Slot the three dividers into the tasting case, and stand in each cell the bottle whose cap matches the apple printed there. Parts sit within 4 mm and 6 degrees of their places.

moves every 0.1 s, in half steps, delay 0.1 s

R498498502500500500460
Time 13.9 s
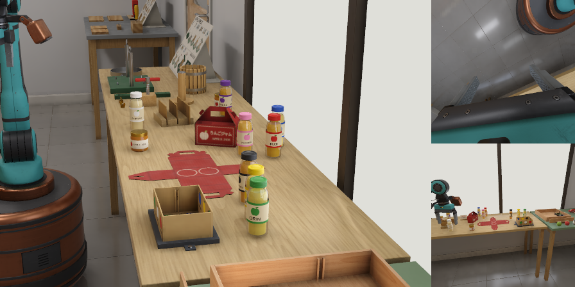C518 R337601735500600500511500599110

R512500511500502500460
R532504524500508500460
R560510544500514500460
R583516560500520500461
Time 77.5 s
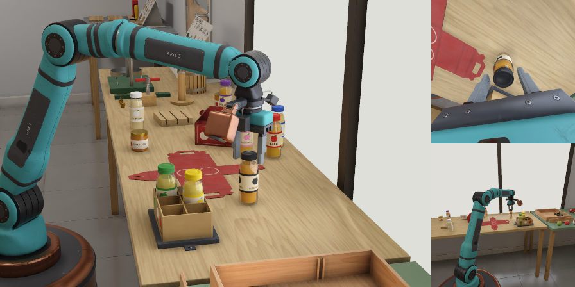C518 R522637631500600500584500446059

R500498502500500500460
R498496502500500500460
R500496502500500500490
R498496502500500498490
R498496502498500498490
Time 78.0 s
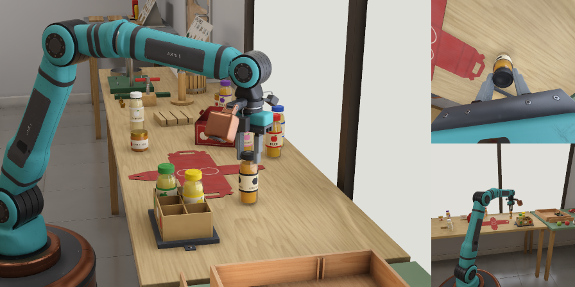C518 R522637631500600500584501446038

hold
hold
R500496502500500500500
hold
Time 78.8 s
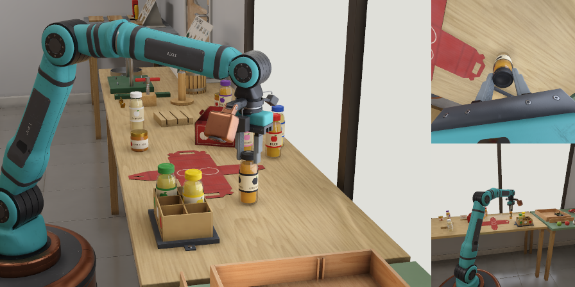C518 R522637631500600500584500446038

R495414497
R492388492
R486376480
R480378469
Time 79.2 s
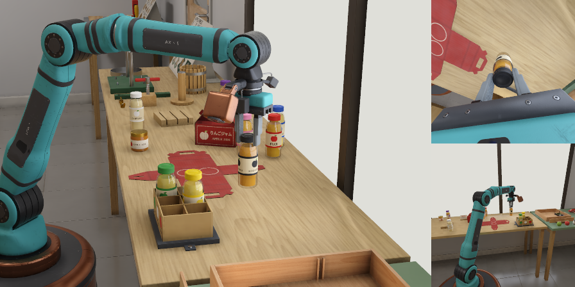C518 R521619629500600500584500446038

R468390452
R459404437
R449424420
R441444408
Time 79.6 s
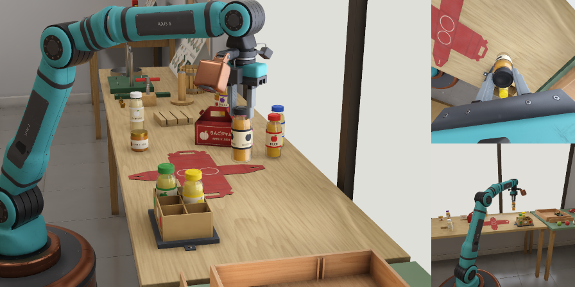C518 R515604620500600500584500446038

R437468399
R433482396
R433492396
R433494398
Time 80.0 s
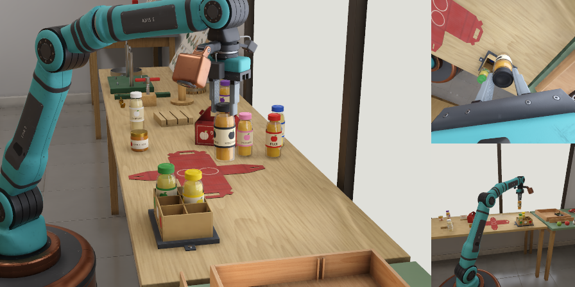C518 R504599602500600501584500446038

R438494406
R444494413
R456496434
R470496454
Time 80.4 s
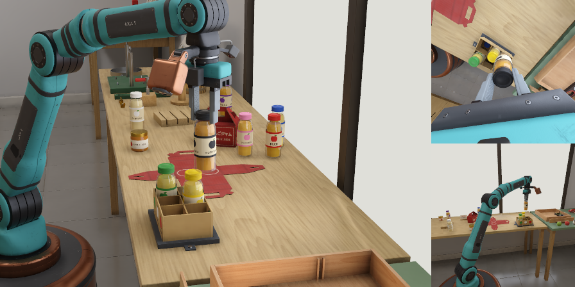C518 R493598583500600500584500446038

R483496478
hold
hold
hold
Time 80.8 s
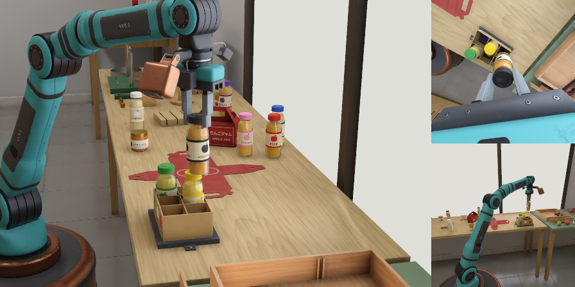C518 R491598580500600500584500446038

R497516503
R498538502
R498566502
R498580502
R497580503
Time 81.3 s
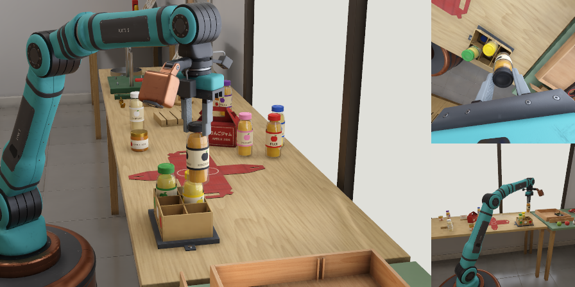C518 R491605580500600500584500446038

R497568503
R497552503
R498544502
R498552502
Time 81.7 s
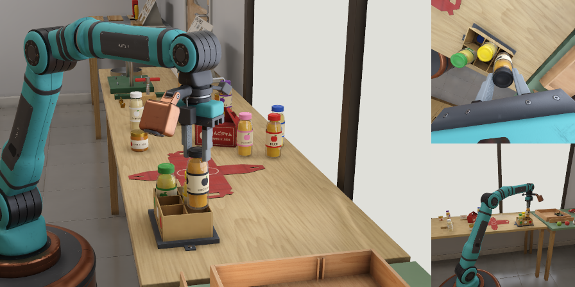C518 R491619580500600500584500446038

R498564502
R498566502
R497556503
R497536503
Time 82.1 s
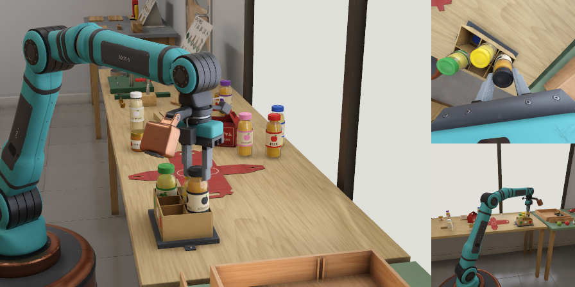C518 R491632580500600500584500446038

R499520504
hold
hold
hold
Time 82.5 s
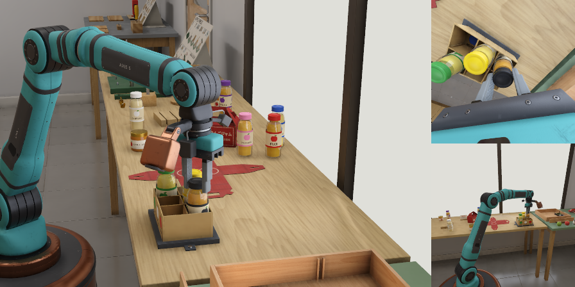C518 R491636580500600500584500446038

hold
R498498502500500500522
hold
hold
hold
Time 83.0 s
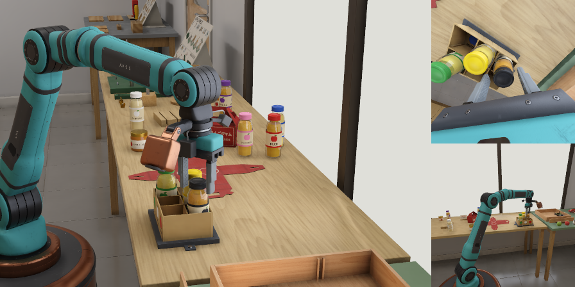C518 R491636580500600500584500446060

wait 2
R500472502
R499444504
R505416515
R511410533
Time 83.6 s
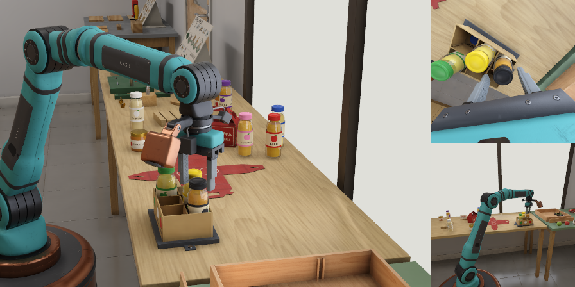C518 R491632580500600500584500446060

R524422567
R535444598500502500500
R544468621
R547486626
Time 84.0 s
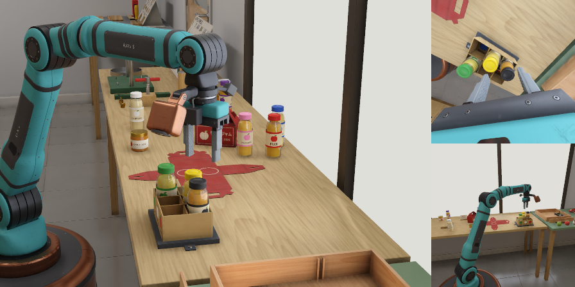C518 R496618593500600500584500445060

R547498626500502500500
R547504626
R544504629500502498500
R547504628500502498500
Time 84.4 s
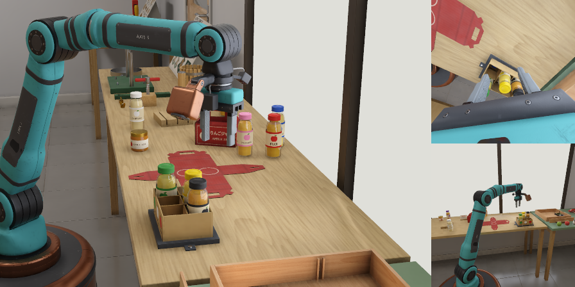C518 R503618612500600500583500444060

R547504628
R547504628502502500500
R547506628502502500500
R547504628
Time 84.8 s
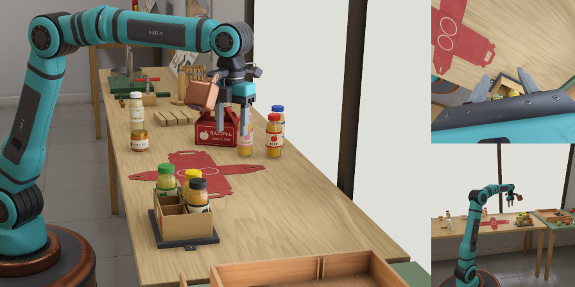C518 R512619635500600499582500443060

R547504628500502500500
R547506628
R547506628500504498500
R547506628
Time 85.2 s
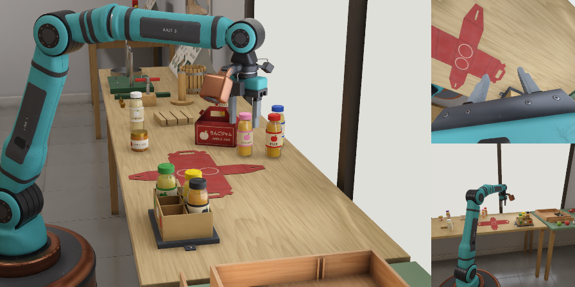C518 R521621658500600499582500442060

R547504628
R547504626502502500500
R547506626
R547506626
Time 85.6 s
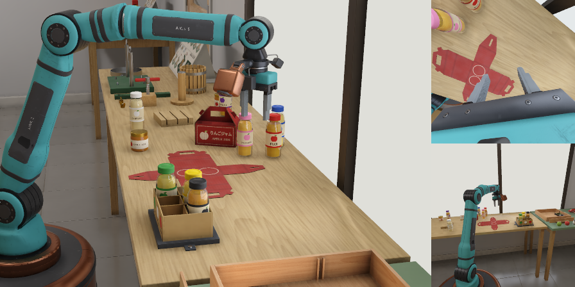C518 R530622680500600499580499441060

R547504628500502498500
R545504625
R544506619
R541506608502502500500
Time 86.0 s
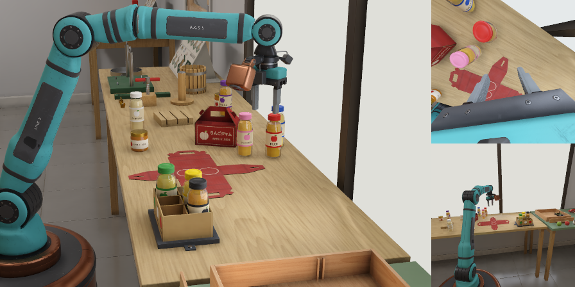C518 R538624703500600499580499439060

R532504585
R521502560
R509498531
hold
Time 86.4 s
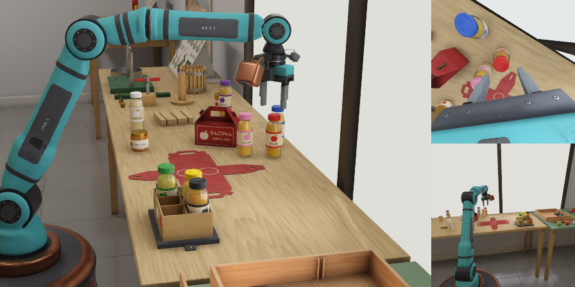C518 R545625719500600500579500439060

hold
hold
hold
hold
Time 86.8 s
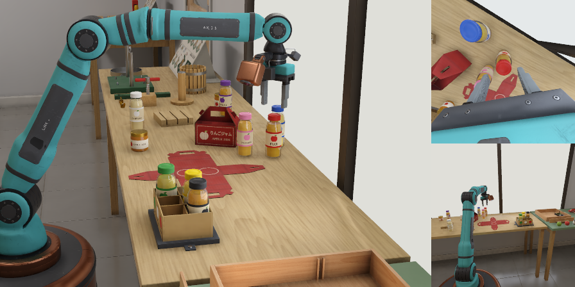C518 R546625721500600500579500439060

R497498497
R497498495
hold
hold
hold
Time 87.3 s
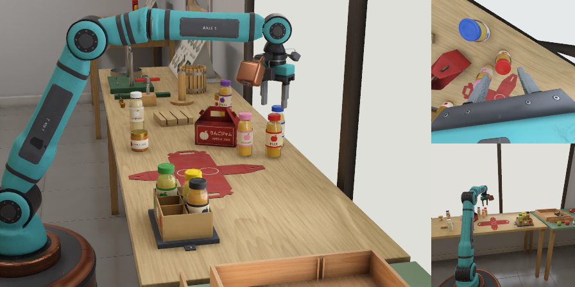C518 R545625721500600500579500439060

R498512502
R500528502
R500546502
R500554500
R498548500
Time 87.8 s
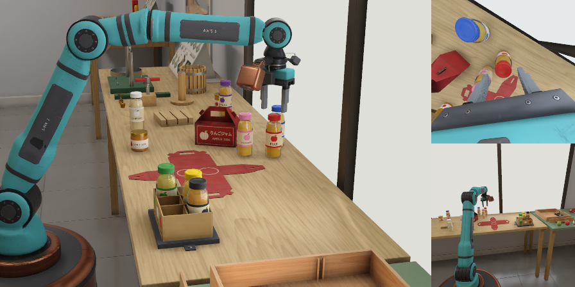C518 R546629721500600500579500439060

R498534500
R498516500
hold
hold
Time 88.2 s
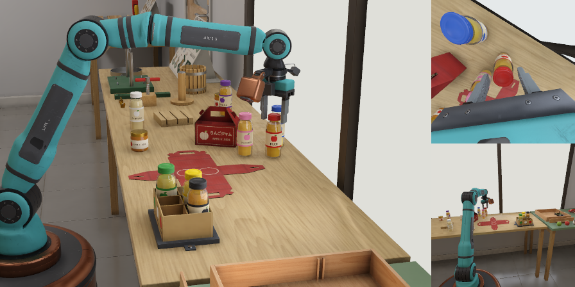C518 R546637721500600500579500439060

R498498500500500500460
R498498500500500500460
R498498500500500500460
R498498500500500500490
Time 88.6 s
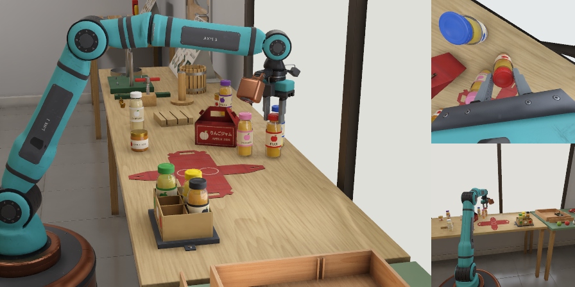C518 R546637721500600500579500439039

R498498500500500500490
R498498500500500500490
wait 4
R498474500
R497448497
R494408490
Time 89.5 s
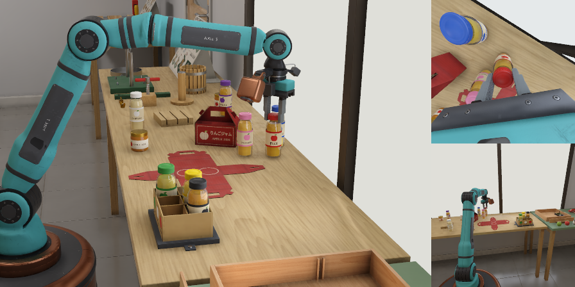C518 R546636721500600500579500439038

R488384481
R481374465500498498500
R475380449
R467392431
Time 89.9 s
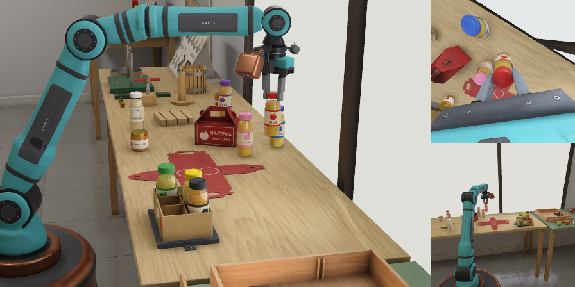C518 R543614716500600500580500439038

R460406417500498500500
R453422403
R448438396
R445452389
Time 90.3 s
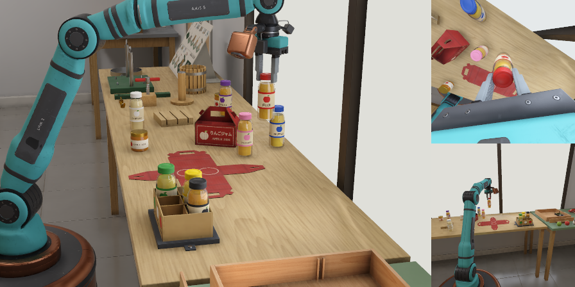C518 R537601702500600500580500440038

R444460387498498500500
R442468384
R442476384
R442484384500498500500
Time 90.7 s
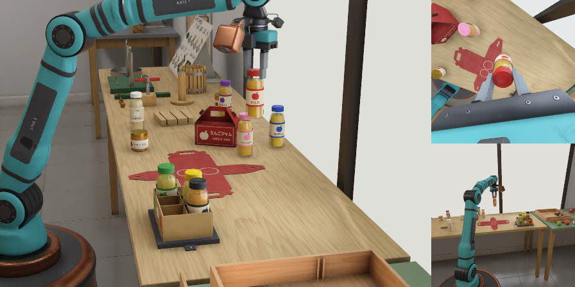C518 R527594681500600500581500441038

R442490384
R442496384500498500500
R443498382
R443500382498498500500
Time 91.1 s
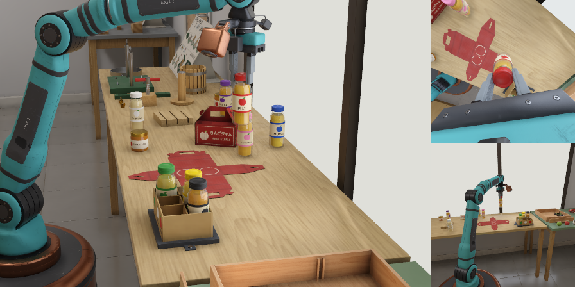C518 R517593660500600501581500442038

R441502384
R441504384498498500500
R442502384
R442502384500498500500
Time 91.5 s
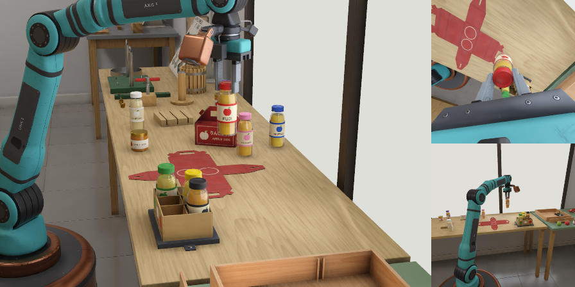C518 R507595638500600500582500443038

R444504385
R442504384
R442502384498498500500
R442502384
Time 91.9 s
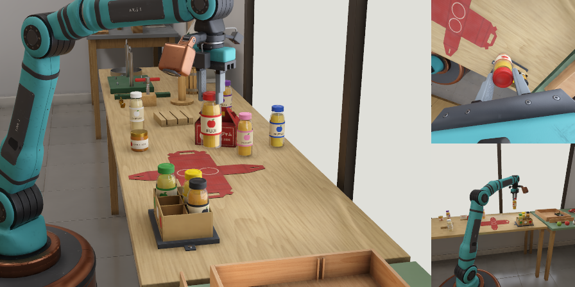C518 R497596617500600501583500444038

R442502386498498500500
R442504384
R442504386500498500500
R447502391
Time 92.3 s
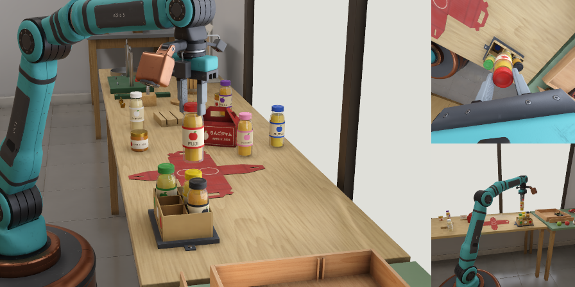C518 R487597596500600500583500445038

R451502402
R462500426
R473498449
R485496474498498500500
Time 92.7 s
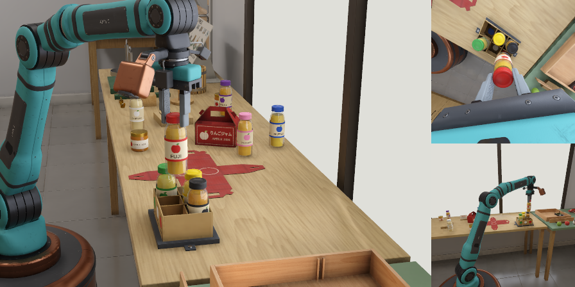C518 R478598579500600501584500445038

hold
hold
hold
hold
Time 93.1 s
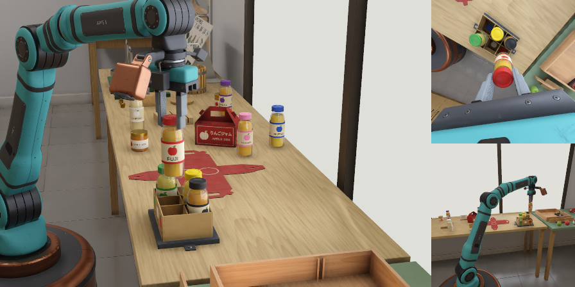C518 R477598577501600500584500446038

hold
hold
R497494505
R499494506
R499494506
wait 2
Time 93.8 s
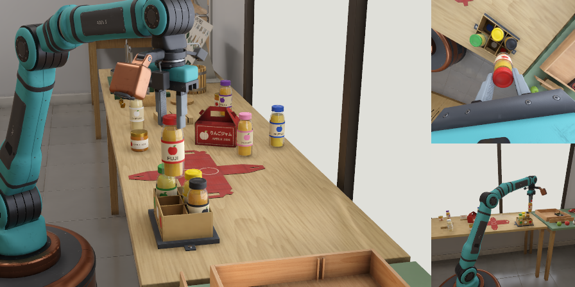C518 R478598577501600500584500446038

R497516503
R495540503
R495568503
R496580501
R498578502
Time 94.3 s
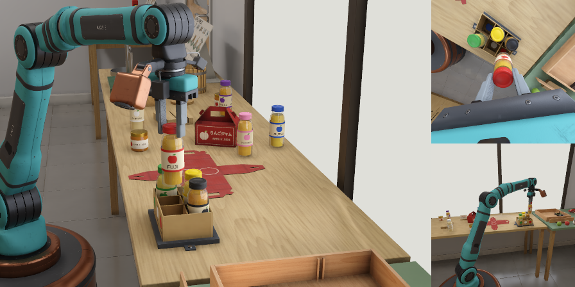C518 R477607577501600500584499446038

R498568502
R497552503
R497544503
R497552503
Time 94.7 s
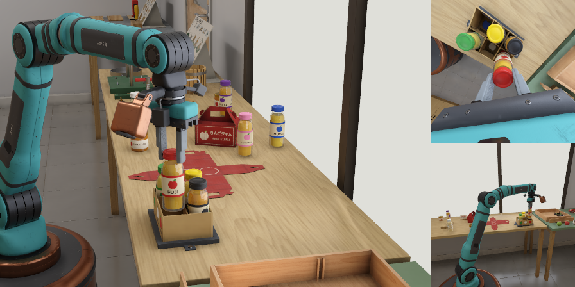C518 R477619577501600500584499446038

R498564502
R498566502
R498554502
R497534503
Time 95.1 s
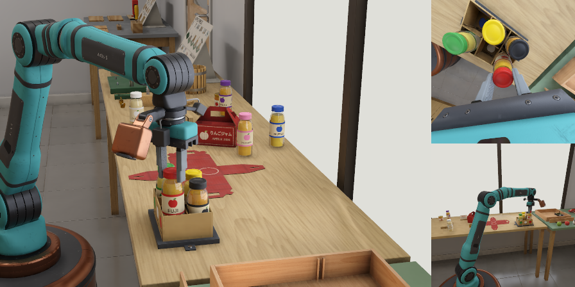C518 R477632577501600500584499446038

R499520504
hold
hold
R498496502
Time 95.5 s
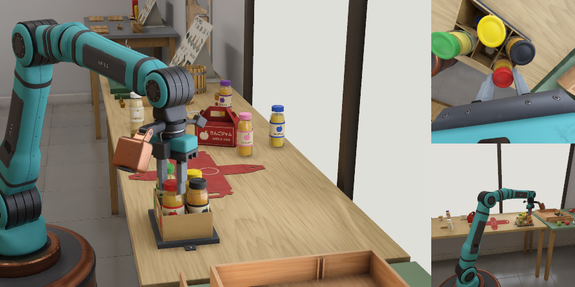C518 R477636577500600500584500446038

hold
hold
R498498502500500500521
hold
hold
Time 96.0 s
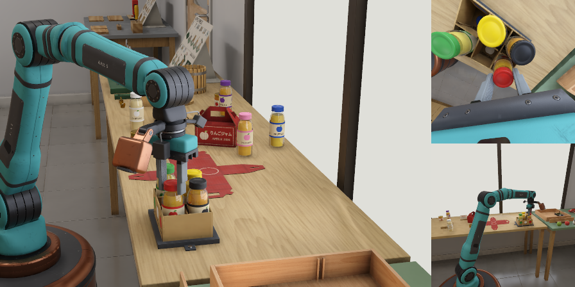C518 R477636577501600500584499446051

hold
R500496502
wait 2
R498472502
R499446504
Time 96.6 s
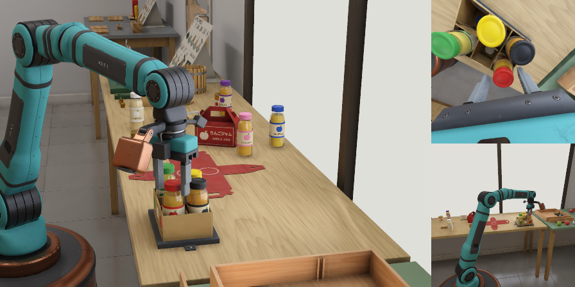C518 R477636577501600500584500446059

R503418515
R511410533500498500500
R526422565500494500500
R538442593500492500500
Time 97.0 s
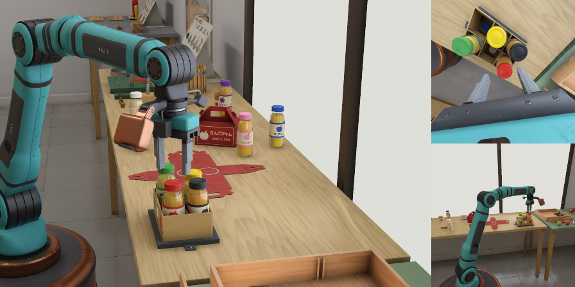C518 R478623580501600500585500447059

R548468614500492500500
R550482622500492500500
R551494625500490500500
R551502625500490500500
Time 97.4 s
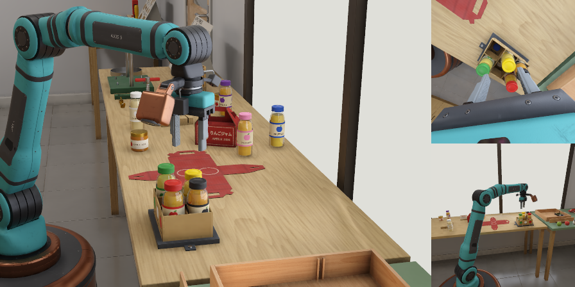C518 R488617603500600500588500452059

R551502625500490500500
R551504625502492500500
R552504623502492498500
R552504623500492498500
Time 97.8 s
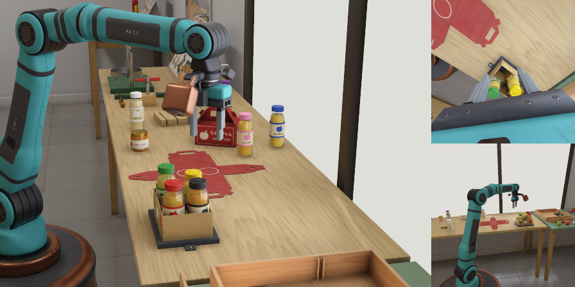C518 R497618622500600500590500456059

R549502624500490498500
R551502625500490500500
R551504625502492500500
R552504623502492500500
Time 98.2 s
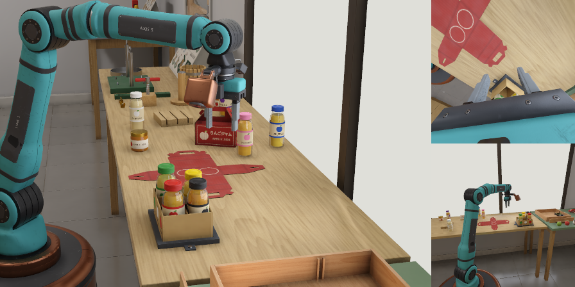C518 R506619644500600499592500462059

R551504625500492498500
R549504624500490498500
R551504625500490498500
R552504623502490500500
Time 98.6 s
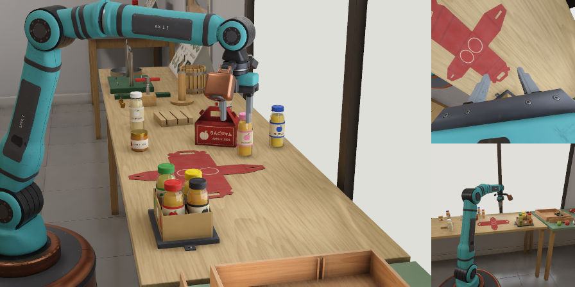C518 R516621666500600499594499467059

R552504623502492500500
R552504623502492500500
R549504624500492498500
R551504625500490498500
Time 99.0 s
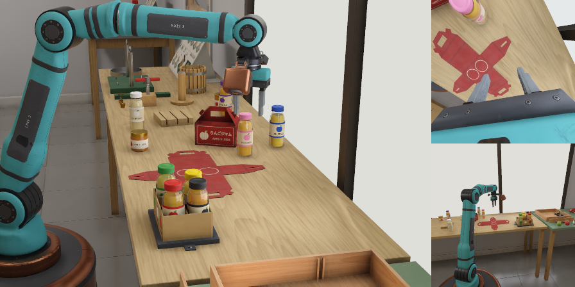C518 R525622688500600500596500472059

R550504622500490500500
R552504623502490500500
R550504622502492500500
R552504623502492498500
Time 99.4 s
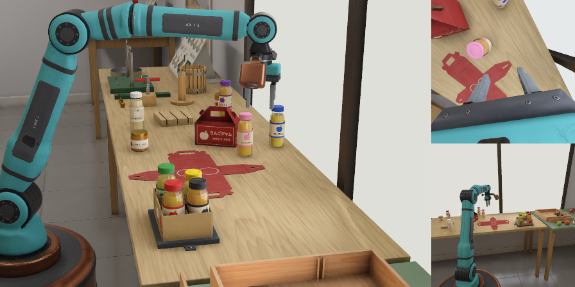C518 R535623710500600499597500477059

R550504622500492498500
R550504620500490498500
R548504614502492500500
R544504602502492500500
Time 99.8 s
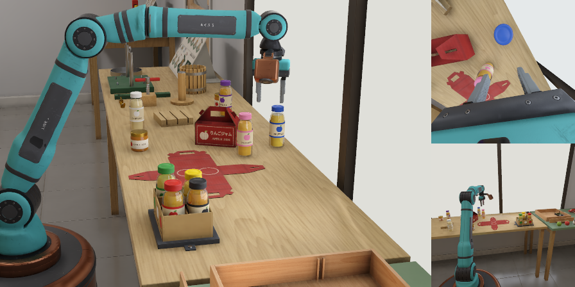C518 R544624732500600499598499483059

R533502579
R522500556500496498500
R510498529
hold
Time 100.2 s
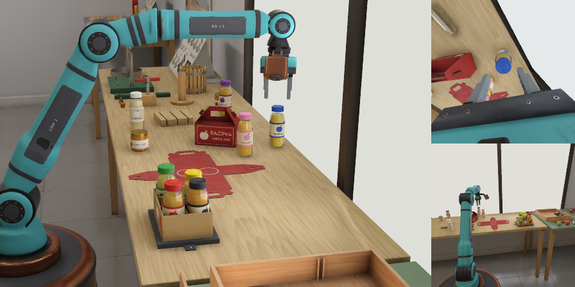C518 R551625747500600499599500486059

hold
hold
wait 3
R497496493
hold
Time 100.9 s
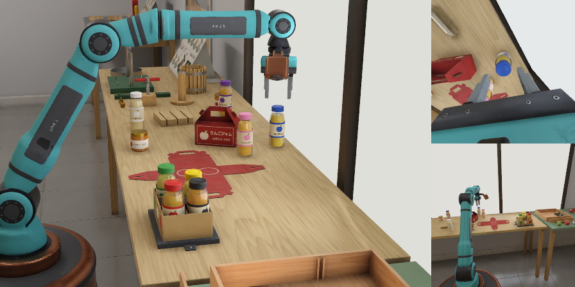C518 R551625747501600500599499486059

hold
hold
R498512500
R498528500
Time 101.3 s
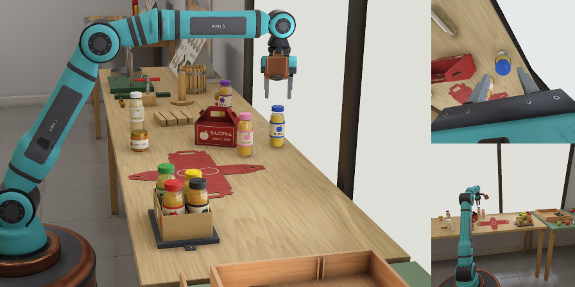C518 R551625746501600500599499486059

R498548500
R498552498
R497546497
R498532498
